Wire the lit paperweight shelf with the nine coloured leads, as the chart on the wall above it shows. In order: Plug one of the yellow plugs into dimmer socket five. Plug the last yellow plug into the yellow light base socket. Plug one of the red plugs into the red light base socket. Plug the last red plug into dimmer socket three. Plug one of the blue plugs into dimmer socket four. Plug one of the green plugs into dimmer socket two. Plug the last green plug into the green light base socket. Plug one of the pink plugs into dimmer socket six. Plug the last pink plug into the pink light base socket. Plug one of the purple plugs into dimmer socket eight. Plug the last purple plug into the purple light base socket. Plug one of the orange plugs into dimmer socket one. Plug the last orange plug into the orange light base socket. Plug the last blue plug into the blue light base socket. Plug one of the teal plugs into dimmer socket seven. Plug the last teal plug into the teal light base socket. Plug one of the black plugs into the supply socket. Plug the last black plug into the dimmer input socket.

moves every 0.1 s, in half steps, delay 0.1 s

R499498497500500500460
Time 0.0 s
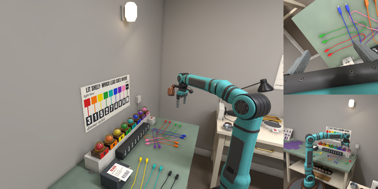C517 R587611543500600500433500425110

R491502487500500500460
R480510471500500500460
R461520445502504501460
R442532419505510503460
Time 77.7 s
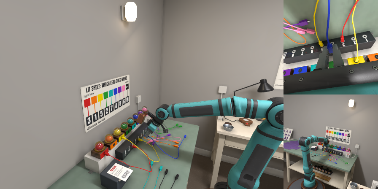C517 R508647476456588521456500410012

R459574519
R466560516
R476546511
R483532508
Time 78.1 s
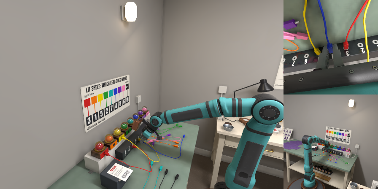C517 R501659479456587521456500410012

R492518505
hold
hold
hold
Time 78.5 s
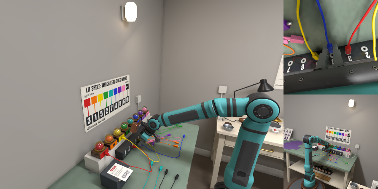C517 R500663480456587521456500410012

hold
hold
R502498501
R502498504
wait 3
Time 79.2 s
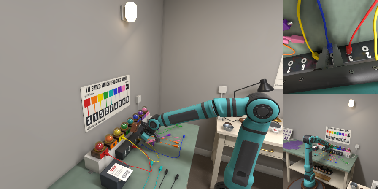C517 R500663480456587521456500410012

hold
R493498503
R487498506
R483498508
R485498509
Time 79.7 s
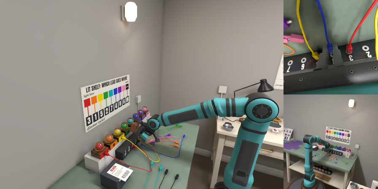C517 R498663481456587521456500410012

R486496508502500501500
R483496508
R483496508
R480498509
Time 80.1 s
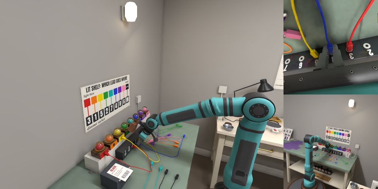C517 R496663482456587521456500410012

R484498507
hold
R493498503
hold
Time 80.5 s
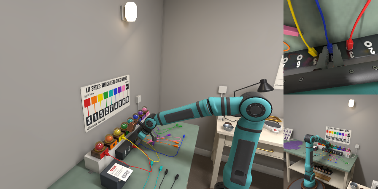C517 R495663483457588521456500410012

hold
R498498499501500503510
R502498497501500503511
R506498494
R510492495
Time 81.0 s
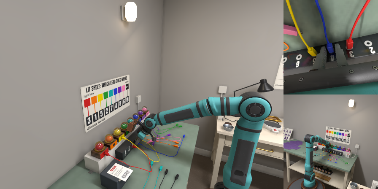C517 R494663483456587521456500410023

R518478495
R534464498500502500500
R564452519500514500500
R593450544500528500507
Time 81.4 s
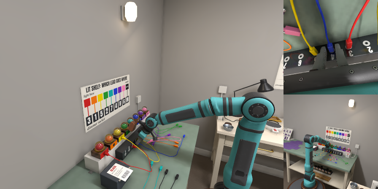C517 R497659483456587522456500410023

R611464575500546500500
R621478597500560500500
R622490610500572500500
R624496615501580498500
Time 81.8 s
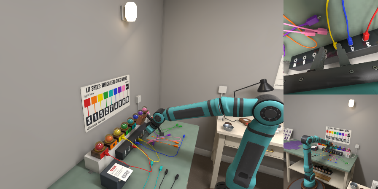C517 R515654495463587532434499425030

R625498616501586498500
R625498616501592498500
R625498616501596498500
R624498618502596497500
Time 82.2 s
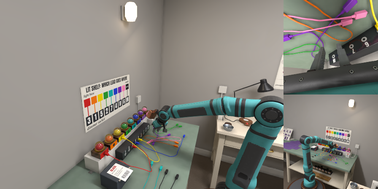C517 R533654512479588543409499458030

R624496618504596498500
R624496618502594497500
R625496616502590497500
R625498616502584497500
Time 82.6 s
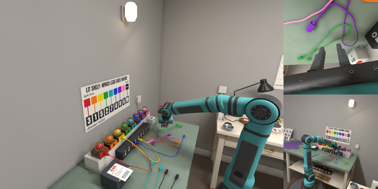C517 R555654534507588547401499517030

R623500613502574497500
R616500608501564498500
R603502595501550498500
R587508580501536498500
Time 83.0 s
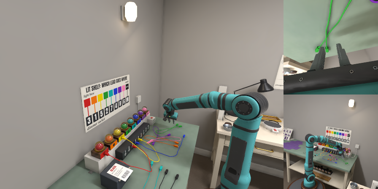C517 R573654550524588541415499552030

R562516555
R538520533501510498500
R518514516
hold
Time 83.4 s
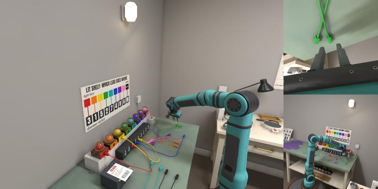C517 R584656561531588537424500565030

hold
hold
R501498498
hold
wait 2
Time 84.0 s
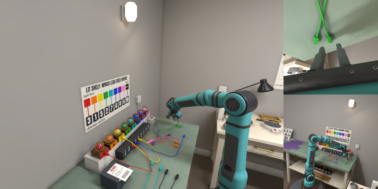C517 R585658562531588537424500565030

R499498497
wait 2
R503512502
R508526505500498500500
R509542508500496500500
R508546505
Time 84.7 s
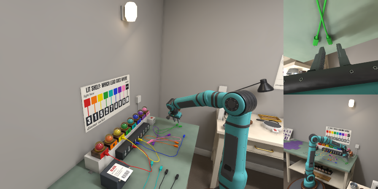C517 R586660563531588537424500565030

R505540503
R503530499
R501516498
hold
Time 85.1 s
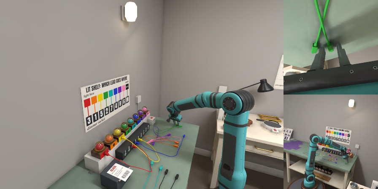C517 R587667564531588537423500564030

hold
R501498498500500500470
hold
hold
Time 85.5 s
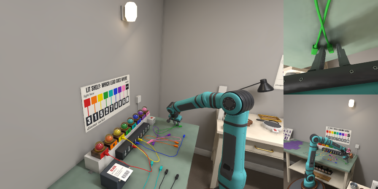C517 R587668564531588537423500564013

hold
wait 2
R510478492
R518452486500498500500
R534416476500492500500
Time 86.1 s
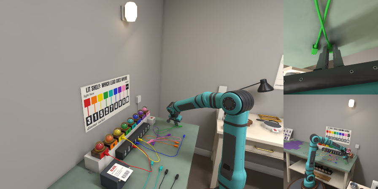C517 R588666563531588537423500564012

R544388471500484500500
R553368467500476500500
R557358462500470500500
R550356454500466500500
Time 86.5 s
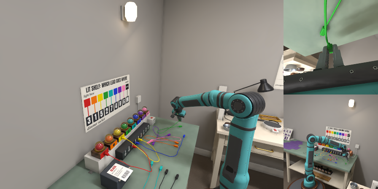C517 R595649559527588540417500556012

R534360441501462498500
R498382421503458499500
R458410401503456499500
R422446387500452500500
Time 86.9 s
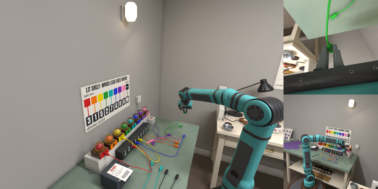C517 R600629551519588544408500539012

R400474385500450500500
R388492385499448502500
R384498387499446502500
R383500386498446503500
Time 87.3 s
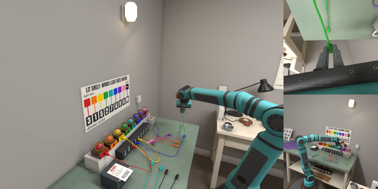C517 R583622530505587549400501509012

R383500386498444503500
R383500386499444502500
R383500386499444502500
R383500386499444502500
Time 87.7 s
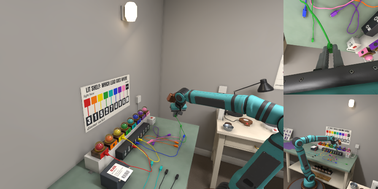C517 R566622514492587548402501481012

R381500385496444502500
R382500383496444502500
R382500383496446502500
R382500383499448502500
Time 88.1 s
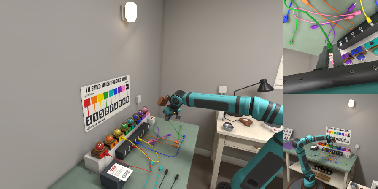C517 R546622495477587543413501451012

R383502386499450502500
R381508388499452502500
R381518392497454501500
R384546411497458501500
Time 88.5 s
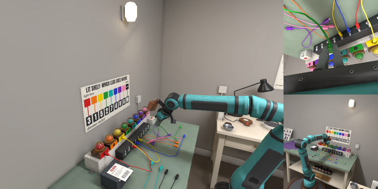C517 R527623477466587535430502428012

R389578433496462502500
R405612467496466502500
R421630491499470502500
R432638502499480502500
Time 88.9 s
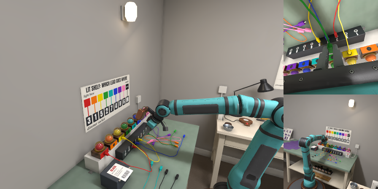C517 R507636464459588525450501413012

R433634501
R433608482499496502500
R434578466
R448550463
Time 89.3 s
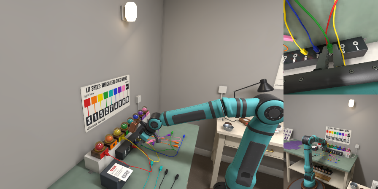C517 R497655464457588521456500410012

R463536472
R481522486
hold
hold
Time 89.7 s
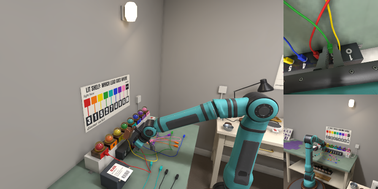C517 R490663459456587521456500410012

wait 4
R502498501
hold
hold
R497496505
R490496508
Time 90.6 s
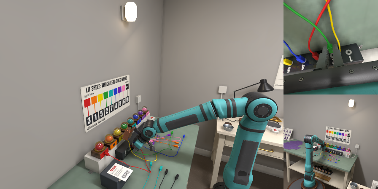C517 R489663459456587521456500410012

R486496510
R485496509
R485496509
R485496509
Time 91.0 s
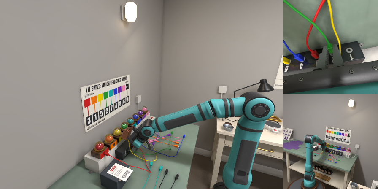C517 R487663461456587521457500410012

R485498509
R482498510
R485498509
hold
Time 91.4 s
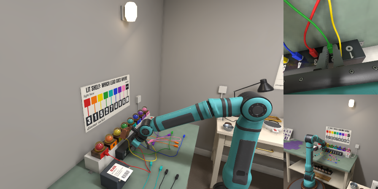C517 R485663462457588521457500410012

hold
R497498501502500504510
R501498498502500504511
R505500496502500501500
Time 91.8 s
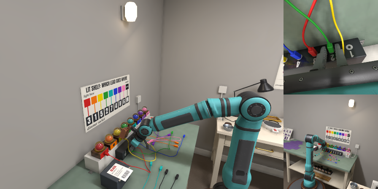C517 R484663462456588521457500410023

R508494495
R513478494
R522458495500502500500
R546436505500510500500
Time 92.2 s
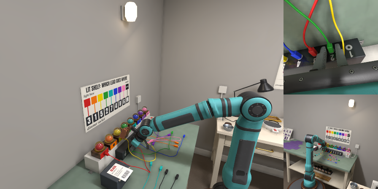C517 R485660461456587521456500410023

R572424521500522500507
R597434549500536500500
R612454573498548499500
R620478592498558499500
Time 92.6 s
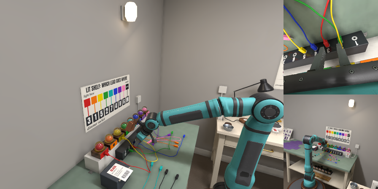C517 R497651466459587527445500416030

R622490603499564497500
R623496605499570497500
R623498605499574497500
R623498605499578497500
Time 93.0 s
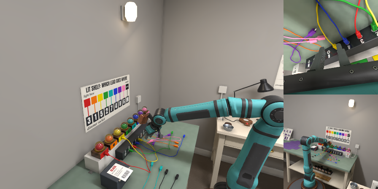C517 R519649485474588539416499446030

R623498605499578497500
R623498605498578496500
R623498605498576496500
R623498605499572497500
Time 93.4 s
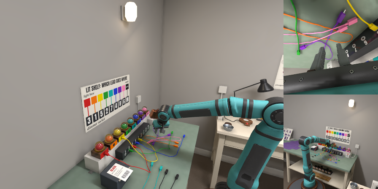C517 R539649502493589544401499487030

R621500604499568497500
R619504601499560497500
R611512593499552497500
R593526577501538498500
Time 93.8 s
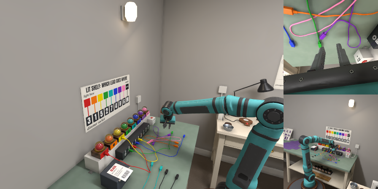C517 R558649519509590543403499522030

R572540559501526498500
R543544537501514498500
R522542518
R508528505
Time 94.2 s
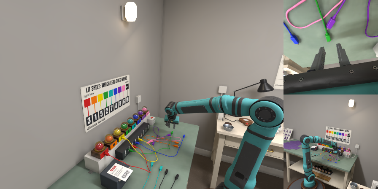C517 R567656527514590541406500533030

hold
hold
hold
hold
hold
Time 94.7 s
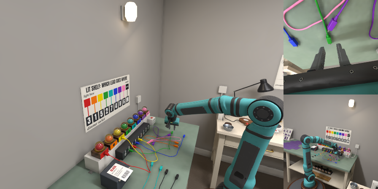C517 R567658527515590541406500534030

R505512503500502500500
R507526507499504502500
R508542510
R506546509
R504540505
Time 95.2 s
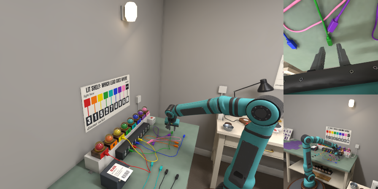C517 R568662528515590541406500535030

R503530502
R503516499
hold
hold
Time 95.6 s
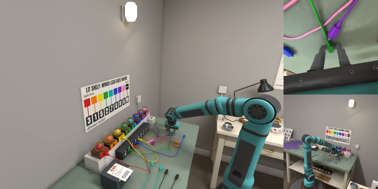C517 R568668529515590541406500535030

R501498498500500500470
hold
hold
hold
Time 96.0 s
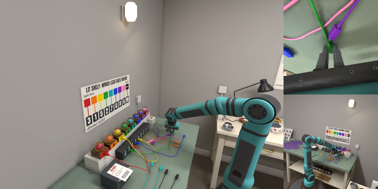C517 R568668529515590541406500535012

hold
hold
R501476498
R499452497
R499416494500492500500
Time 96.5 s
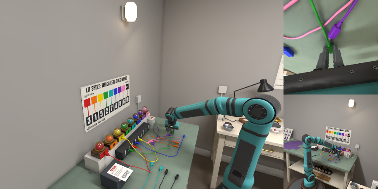C517 R568665529515590541406500535012

R495390490500480500500
R487368480500468500500
R477364465500460500500
R457380440500452500500
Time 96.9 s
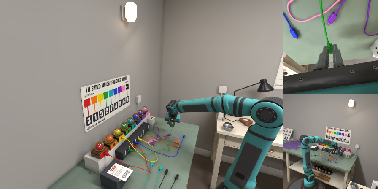C517 R567649527510590542403500524012

R440404415500444500500
R424434396502440501500
R414458385502436501500
R403476387501434503500
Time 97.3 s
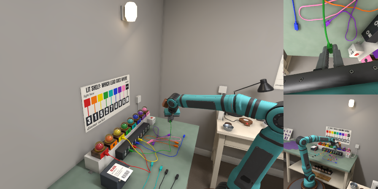C517 R557633513497590544400501493012

R393486393499430502500
R379494407499430502500
R369500423499430502500
R360508441499432502500
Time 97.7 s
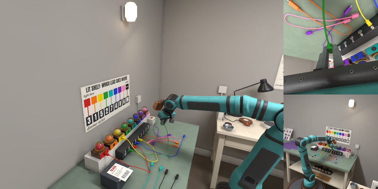C517 R539631497481590540411501455012

R354512454499434502500
R350516460498438503500
R350518465498442503500
R354526472500448504500
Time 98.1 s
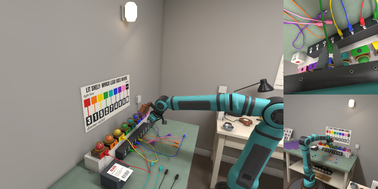C517 R512633488466590529436501423012

R362532482501456503500
R383542495501466503500
R408546504499476502500
R437542510
